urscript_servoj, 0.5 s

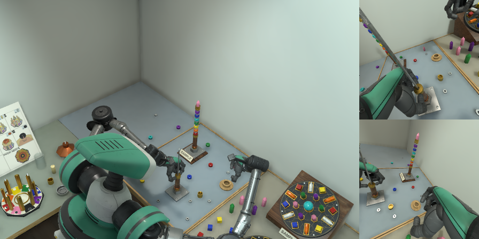R joints 95 50 -47 85 102 -88 -4, 585 -194 966, -22 22 -95, 70 71 0, 24, tips 17 20 106, 17 74 108, 6 44 74, -10 40 66, -21 40 59. L joints 116 42 -88 135 59 -83 110, 459 4 866, 3 -32 -95, -99 -14 2, 14, tips 17 -26 106, 17 -68 108, 7 -44 74, -10 -40 66, -22 -39 59. Torso joints 109. Base. Camera -414 -885 2257, 54 55 -64, 74 -68 4
servoj([1.6655, 0.8755, -0.8186, 1.4910, 1.7816, -1.5387, -0.0739]) # right
rq_move(190) # right
set_thumb([0.017, 0.020, 0.106]) # right
set_index([0.017, 0.074, 0.108]) # right
set_middle([0.006, 0.044, 0.074]) # right
set_ring([-0.010, 0.040, 0.066]) # right
set_little([-0.021, 0.040, 0.059]) # right
servoj([2.0195, 0.7300, -1.5318, 2.3517, 1.0382, -1.4541, 1.9139]) # left
rq_move(217) # left
set_thumb([0.017, -0.026, 0.106]) # left
set_index([0.017, -0.068, 0.108]) # left
set_middle([0.007, -0.044, 0.074]) # left
set_ring([-0.010, -0.040, 0.066]) # left
set_little([-0.022, -0.039, 0.059]) # left
set_torso([0.109])
set_base([0.000, 0.000, 0.0000])

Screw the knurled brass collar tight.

set_thumb([0.017, 0.019, 0.107]) # right
set_little([-0.021, 0.040, 0.060]) # right
servoj([2.0210, 0.6051, -1.5397, 2.3168, 1.0244, -1.6644, 2.1784]) # left
rq_move(224) # left
set_thumb([0.018, -0.028, 0.105]) # left
set_index([0.018, -0.063, 0.106]) # left
set_middle([0.007, -0.044, 0.073]) # left
set_ring([-0.010, -0.040, 0.065]) # left
set_little([-0.021, -0.039, 0.059]) # left
